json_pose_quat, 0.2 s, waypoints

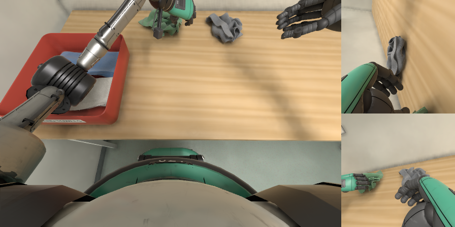R 476 -307 1017, 15 81 -57, 98 -19 0, 55, tips 15 12 124, 21 82 125, 4 82 126, -13 83 122, -28 85 110. L 694 -46 903, 67 0 -74, 0 100 0, 32, tips 15 -23 124, 21 -70 125, 4 -71 126, -12 -71 122, -28 -73 109. Base. Head 0 57. Camera 145 0 1211, 37 0 -93, 0 -100 0
{"right": {"position": [0.476, -0.307, 1.017], "rotation": [0.294, -0.682, -0.567, -0.357], "gripper": 0.055, "thumb": [0.015, 0.012, 0.124], "index": [0.021, 0.082, 0.125], "middle": [0.004, 0.082, 0.126], "ring": [-0.013, 0.083, 0.122], "little": [-0.028, 0.085, 0.110]}, "left": {"position": [0.694, -0.046, 0.903], "rotation": [0.362, -0.001, 0.932, -0.002], "gripper": 0.032, "thumb": [0.015, -0.023, 0.124], "index": [0.021, -0.070, 0.125], "middle": [0.004, -0.071, 0.126], "ring": [-0.012, -0.071, 0.122], "little": [-0.028, -0.073, 0.109]}, "base": [0.000, 0.000, 0.000], "head": [-0.001, 0.999]}

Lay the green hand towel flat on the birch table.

{"right": {"position": [0.478, -0.307, 1.015], "rotation": [0.295, -0.683, -0.566, -0.356], "gripper": 0.056, "thumb": [0.015, 0.011, 0.124], "little": [-0.027, 0.085, 0.110]}, "left": {"position": [0.696, -0.047, 0.899], "rotation": [0.360, -0.002, 0.933, -0.002], "index": [0.021, -0.070, 0.126]}}
